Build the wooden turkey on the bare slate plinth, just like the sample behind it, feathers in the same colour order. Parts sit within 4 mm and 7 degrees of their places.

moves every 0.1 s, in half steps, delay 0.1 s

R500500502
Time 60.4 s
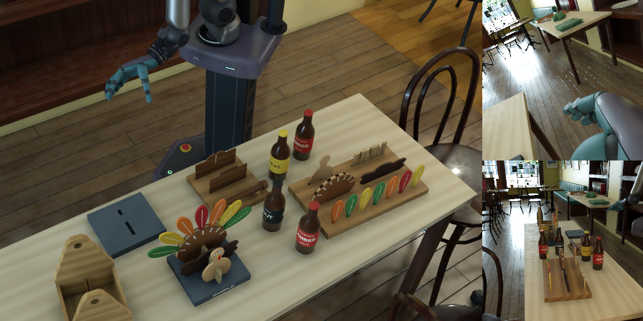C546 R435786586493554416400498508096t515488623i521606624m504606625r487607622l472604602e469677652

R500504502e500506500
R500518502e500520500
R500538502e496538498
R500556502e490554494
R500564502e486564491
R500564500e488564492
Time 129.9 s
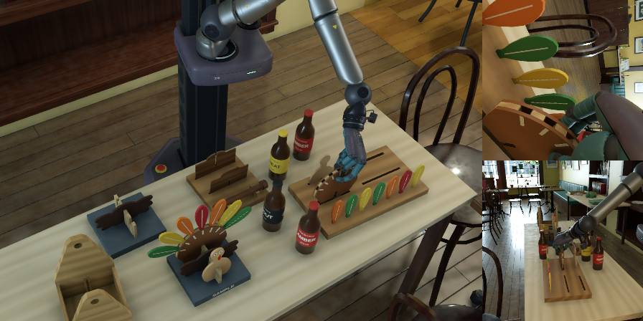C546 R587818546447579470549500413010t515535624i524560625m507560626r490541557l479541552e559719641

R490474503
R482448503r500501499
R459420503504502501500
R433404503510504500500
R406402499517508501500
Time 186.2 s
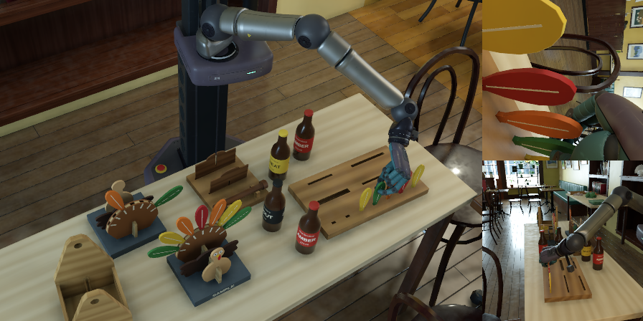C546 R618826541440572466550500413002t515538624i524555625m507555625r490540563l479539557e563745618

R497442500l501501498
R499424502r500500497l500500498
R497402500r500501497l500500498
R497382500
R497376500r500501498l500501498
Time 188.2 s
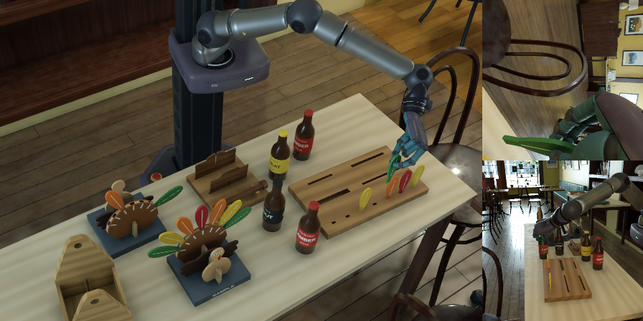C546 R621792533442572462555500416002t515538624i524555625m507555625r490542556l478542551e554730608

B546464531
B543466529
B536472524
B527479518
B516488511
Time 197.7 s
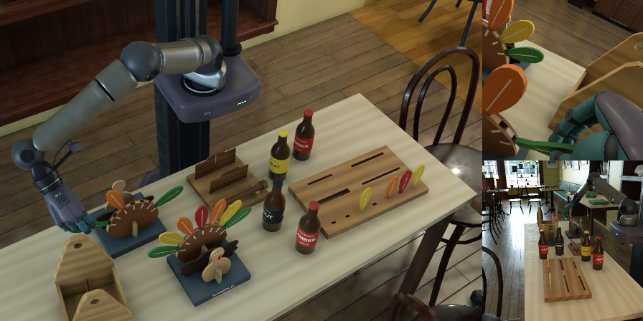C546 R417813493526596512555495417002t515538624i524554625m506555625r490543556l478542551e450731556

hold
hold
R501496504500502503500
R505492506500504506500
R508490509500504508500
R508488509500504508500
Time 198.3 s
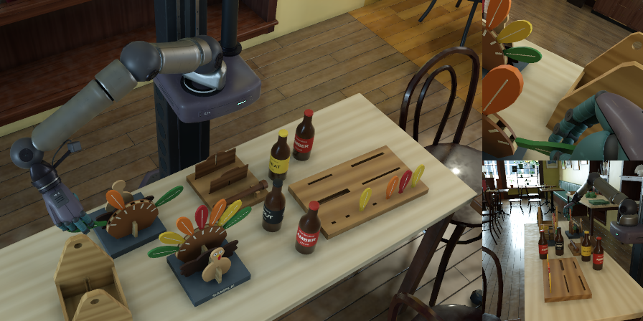C546 R417813493524596511554496416002t515538624i524554625m506555625r490543556l478542551e451729557

R507494507t504512497m499494497
R507500505501502504500
R506506503
R507506502
R507508502
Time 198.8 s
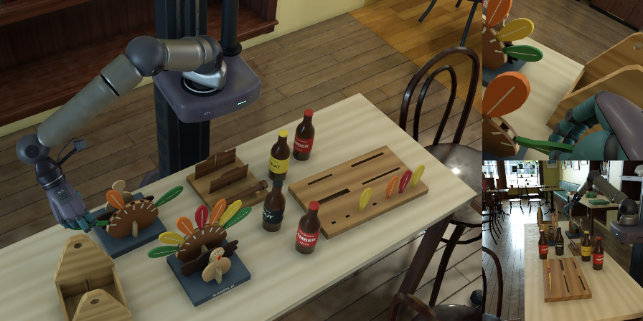C546 R418813493521597511553498415002t515538624i524555625m506555625r490543556l478542551e454727557

R507506502
R506506503
R508504506
R510504508
R511502509
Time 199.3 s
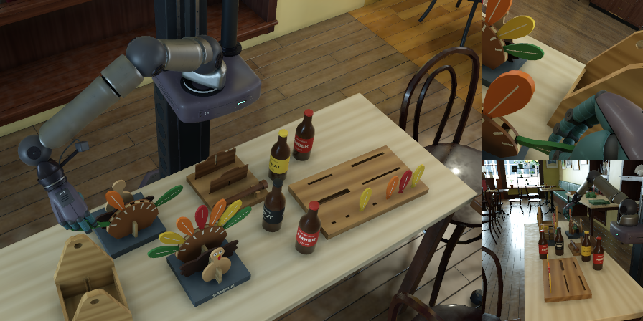C546 R419814493521597511552499415002t515538624i524555625m505554625r490543556l478542551e454727557

hold
Rt502512495i498493497m500496498
hold
hold
hold
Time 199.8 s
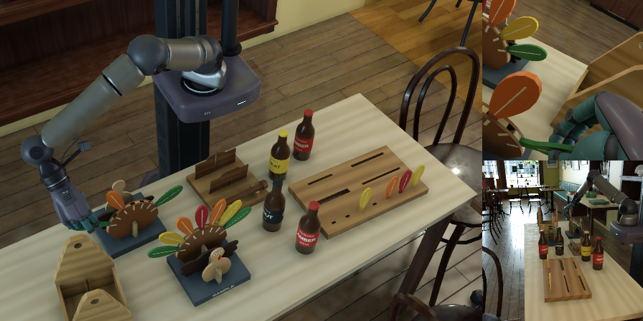C546 R420814494521597511553499415002t516538624i524554625m506554625r490543556l478542551e455726557

hold
R508502509
R515508514
R519510515
R519510515
hold
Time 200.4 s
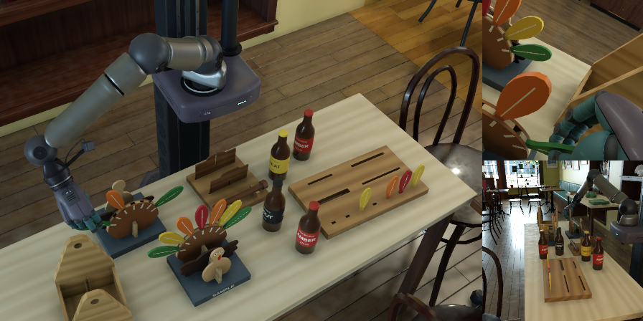C546 R422816496521597511553499415002t516538624i524554625m506554625r490543556l478542551e456725558

R508502506t500512496i499494498
R504500504
R503498503
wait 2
Rt500506498i499497499m500498499
R499496501t500501500i499500500m500499500
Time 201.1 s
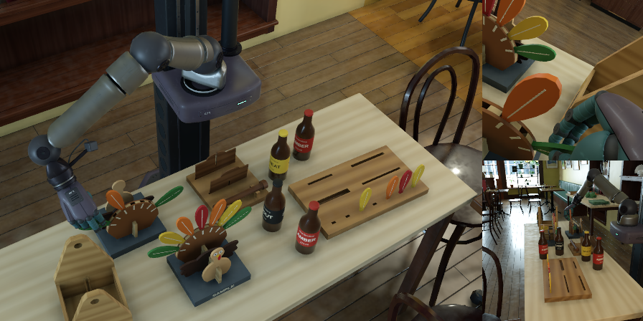C546 R423816496521597511553499415002t516537624i524554625m506554625r490543556l478542551e456724558

Rt500498500i500502500m500502500
R497496500t500496500i500504500m500504500
R483488493t500493500i501509500m500509500r500499502l500499502
R467478481i500508500r501497503l500499504e483522493
R448468469r500498506l500499503e471534491
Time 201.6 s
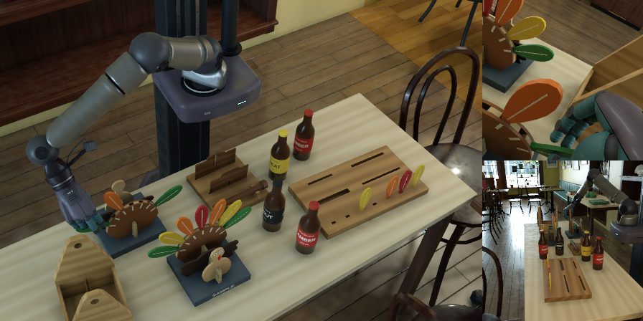C546 R421815495521597511553499415017t515530624i524562625m506562625r490541558l478541553e455726558

R441460461r500499504l501499505e462542491
R454444455e466536493
R480428456r500500502l501499504e483518496
R526414463501500499500r500500502l500500502e514488501
R569412475504500496500r500500502e544460507
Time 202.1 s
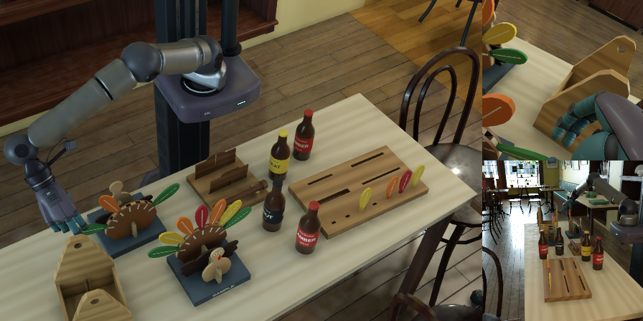C546 R414806487521597512553499415020t516529624i524564625m506564625r490540563l479539558e450731556

R603416488506498495500r500500502l500500501e566442511
R623422499507498493500r500500502e577432517
R631434508508498490500r500500502e581434521
R637442514509498489500m501500500
R639450517509498489500
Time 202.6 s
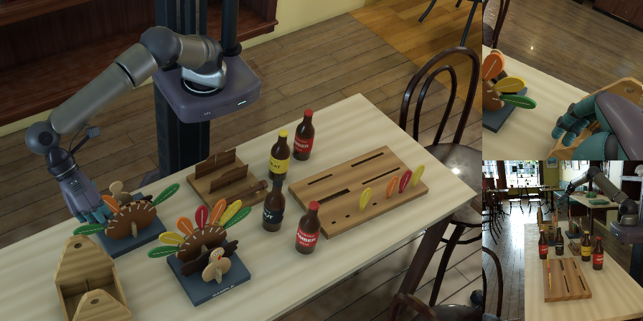C546 R437790486525595516553500415020t516529624i524564625m506564625r490540566l478539560e465718560

R640454522509498489500
R643460525509498489500
R643466530508498490500
R644470532505498490500e571450549
R644474534503498492500
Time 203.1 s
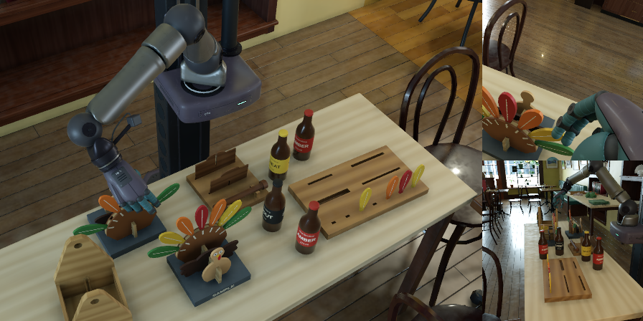C546 R465782490532592522555501416020t516529624i524564625m507564625r490540566l478539560e479707568

R645478536502498493500
R644482537500500494500
R644486540500500494500
R644490540500500494500
R645494542500500494500
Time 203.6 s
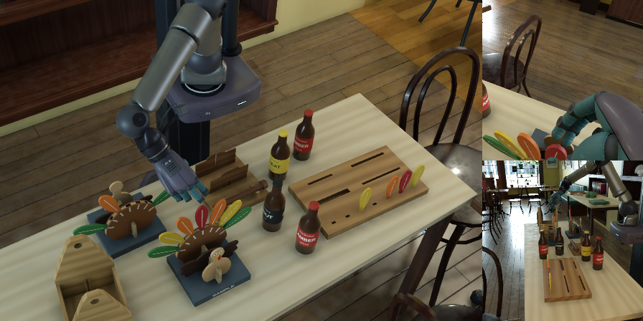C546 R493779497535591523555500416020t516529624i524564625m507564625r490540566l478539560e490698580

R644498543499500493500
R644500543
R642504544499502493500e531480553
R641508546
R641512546500502494500
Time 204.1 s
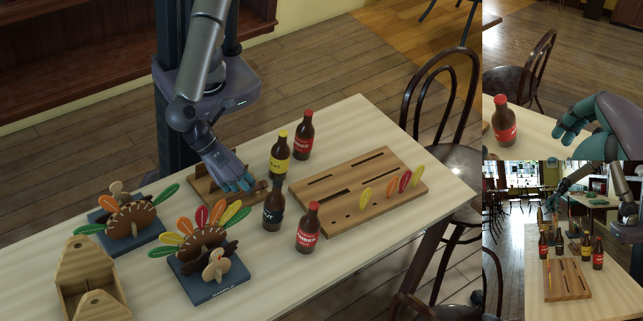C546 R522779505539589522554497416020t516529624i524564625m507564625r490540566l478539560e496694591

R639514547
R639518547499502496500
R640522548
R638526548
R638530548500504500500
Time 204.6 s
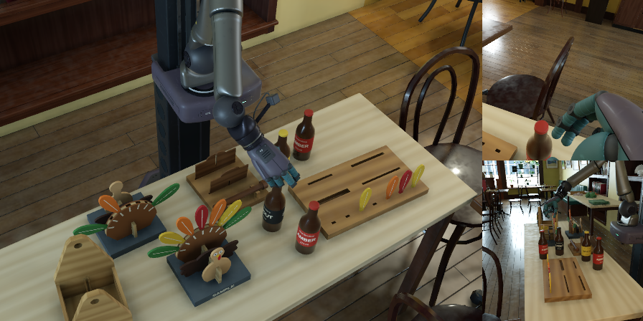C546 R550783514541588522554496416020t516529624i524564625m507564625r490540566l478539560e501692597

R636534550
R636538550503504500500
R633544549503504500500
R629550548503506500500e557518489
R626556548
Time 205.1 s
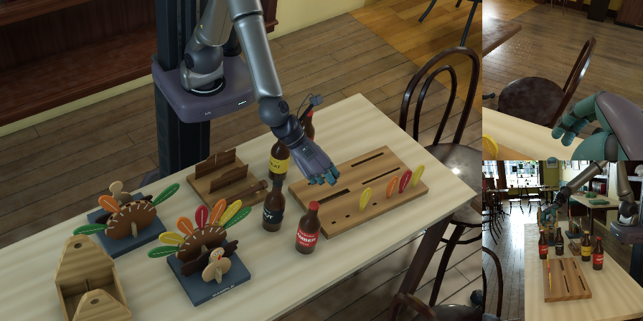C546 R577791523541588522551497414020t516529624i524564625m507564625r490540566l478539560e508694597

R624564548501504501500
R617572546504504502500
R600578539
R579578531
R553568523
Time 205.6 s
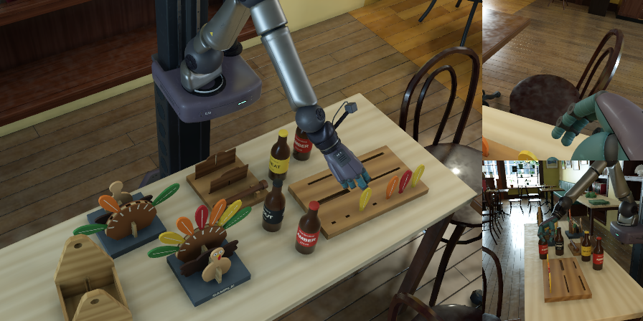C546 R597804531541588523550500413020t516529624i524564625m507564625r490540566l478539560e519699593

R530554513
R514534506
hold
R499506501
hold
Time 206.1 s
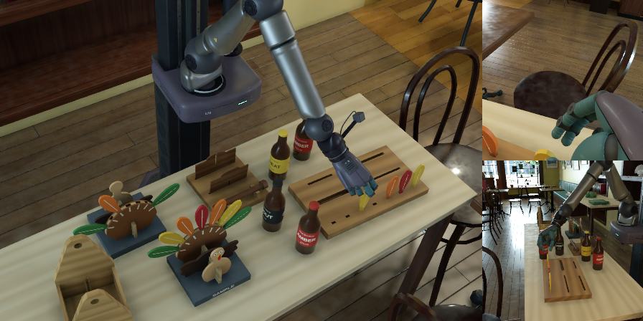C546 R603813533541588523549500413020t516529624i524564625m507564625r490540566l478539560e524704587

hold
hold
R507506507
R515514511
R516530512
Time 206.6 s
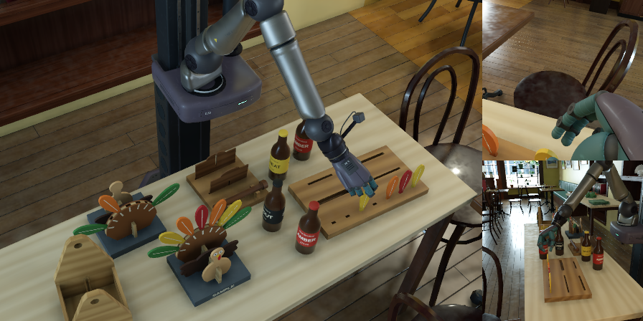C546 R604814533541588523549500413020t516529624i524564625m507564625r490540566l478539560e525705587

R510542508t499505500i500496500m500496500
R504544504
R500540503500500500500t500505500i500496500m500495500
R499524501t500505500i500496500m500495500
R497514500t500505500i500496500m500495500
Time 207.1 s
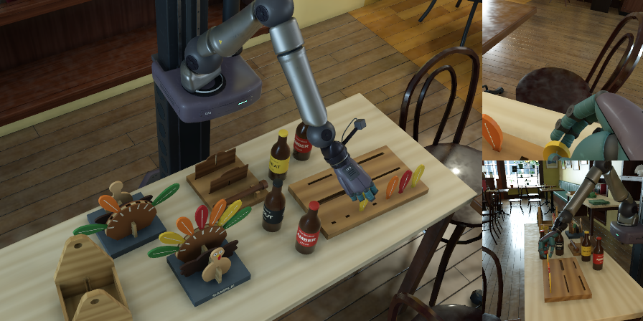C546 R605822534541588523549500413009t515535625i524559625m507558625r490540566l478539560e532709587

Rt500505500i500496500m500495500
Rt500505500i500496500m500495500
Rt500500499i500495500m499500500
Rt500504499i500499500m499498499
Rt501510497i499498499m499496498r500500498l501500498
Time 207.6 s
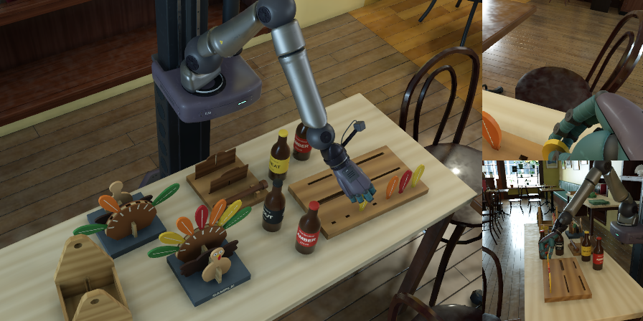C546 R606822534541588523549500413004t515536625i524555626m506555626r490540566l478539560e532709587

R497496500t501515495i499497498m500493497r500500497
R497484500t501514495i498495498r500500497l501500497
R497470500t501514495i498493497m500492496r500500497
R499460501500500500500r500500497l501500497
R499460501r500500497
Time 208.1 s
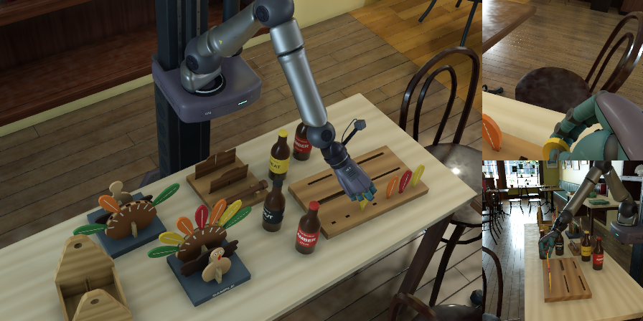C546 R606819534541588523549500413001t515539624i523556625m507555625r490540562l479539556e530708587

R497472500i499494498r500500497l500500498
Rr500501497l500500498
hold
Rr500501498l500501498
hold
